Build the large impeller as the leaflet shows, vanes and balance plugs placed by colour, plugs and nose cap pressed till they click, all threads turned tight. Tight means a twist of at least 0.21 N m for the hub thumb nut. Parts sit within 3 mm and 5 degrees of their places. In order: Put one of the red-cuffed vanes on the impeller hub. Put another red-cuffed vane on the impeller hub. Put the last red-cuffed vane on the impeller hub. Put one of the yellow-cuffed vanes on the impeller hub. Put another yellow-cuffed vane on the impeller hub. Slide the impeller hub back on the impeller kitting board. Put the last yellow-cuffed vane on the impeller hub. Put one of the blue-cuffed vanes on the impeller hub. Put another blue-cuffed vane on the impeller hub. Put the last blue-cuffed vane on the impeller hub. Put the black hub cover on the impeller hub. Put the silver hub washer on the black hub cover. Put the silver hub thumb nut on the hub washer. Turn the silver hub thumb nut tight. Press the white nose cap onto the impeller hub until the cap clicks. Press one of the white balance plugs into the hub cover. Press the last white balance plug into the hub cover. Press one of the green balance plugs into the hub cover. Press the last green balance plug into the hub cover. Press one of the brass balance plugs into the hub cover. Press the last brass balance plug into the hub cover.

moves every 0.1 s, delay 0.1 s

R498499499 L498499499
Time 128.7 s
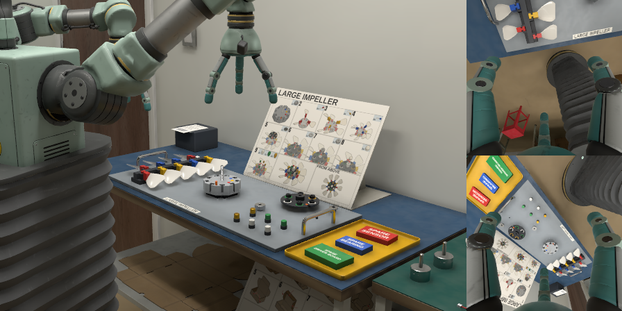C515 R507561590500600500412500547142t500418647i571541647m429541647e506492520 L427580662500600500588500453142t500582647i571459647m429459647e357527667

B501500494
B505501479
B509502461
B512503448
R501499501 B513503444
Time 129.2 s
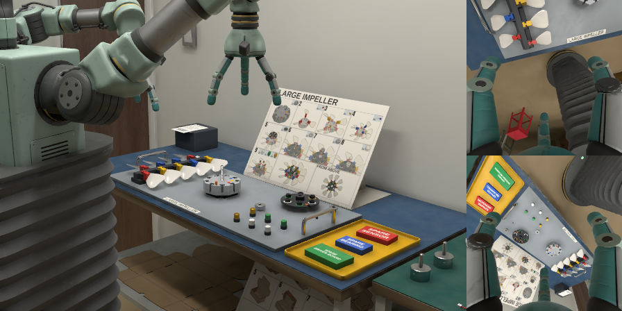C515 R510561583500600500416500554142t500418647i571541647m429541647e505492515 L435580660500600500584500446142t500582647i571459647m429459647e364528670

B512503450
L498498499 B509502465
B504501482
B503501484
B506503471
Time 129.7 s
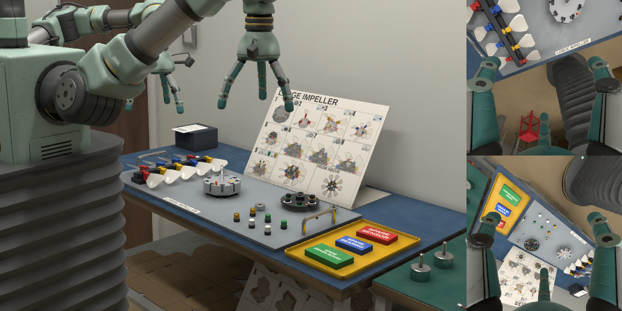C515 R516561571500600500423500564142t500418647i571541647m429541647e501492502 L452580657499600500577500436142t500582647i571459647m429459647e384527677

B511505453
B513505444
B512505445
B510504456
B506503474
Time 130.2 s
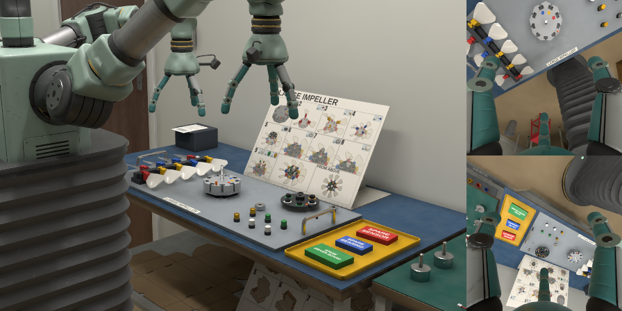C515 R520561555499600500435500576142t500418647i571541647m429541647e494492491 L471581651499600500565500424142t500582647i571459647m429459647e405528681

B503502485
B503503479
B507505462
B511507448
B512508443
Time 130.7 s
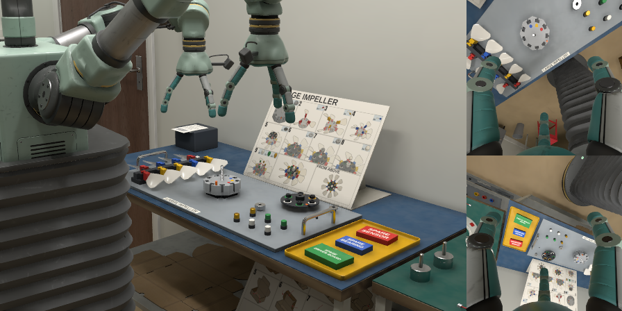C515 R518561544500600500443500582142t500418647i571541647m429541647e487492483 L479580644500600500557500418142t500582647i571459647m429459647e418527682

B511507449
B507505463
R495497499 B503503482
hold
hold
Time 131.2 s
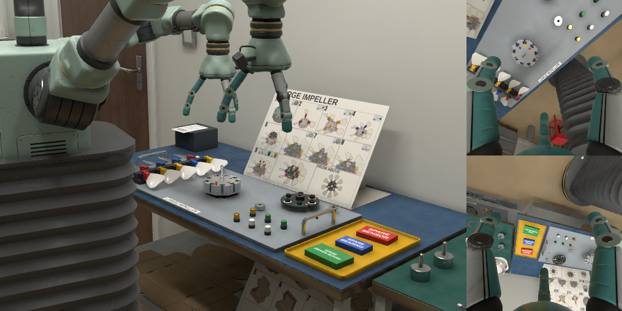C515 R518561532500600500455500589142t500418647i571541647m429541647e476492474 L493580637500600500545500411142t500582647i571459647m429459647e438527681

hold
hold
hold
hold
hold
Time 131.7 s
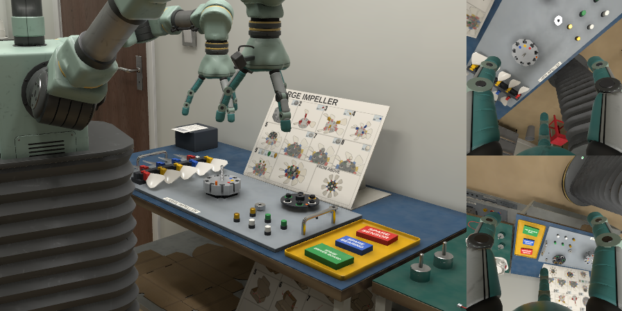C515 R518561532500600500454500589142t500418647i571541647m429541647e477492475 L492580637500600500545500411142t500582647i571459647m429459647e438527681

hold
L494501504500502500500t500492500i493504500m507504500
L491504508500504500500t500488500i489506500m511506500
R499499501 L488506511500505500500t500489500i490506500m510506500
L485507514500506500500t500492500i491505500m509505500
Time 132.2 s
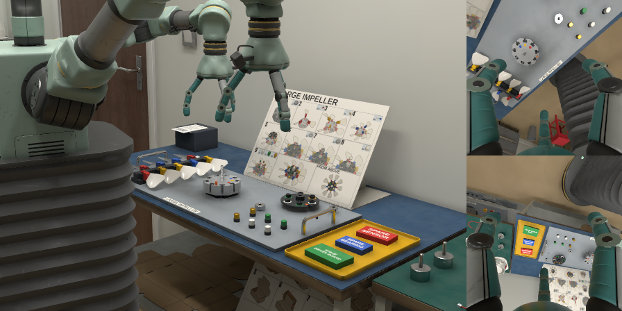C515 R517561532500600500454500589142t500418647i571541647m429541647e476492475 L491581638500600500543500410128t500572647i562464647m438464647e437528682

L481509517500508500500t500494500i490506500m510506500
L476511521500511500500t500495500i490506500m510506500
L473513524500512500500t500494500i491505500m509505500
L471514526500513501500t500493500i490506500m510506500
L470515528500513501500t500492500i490506500m510506500
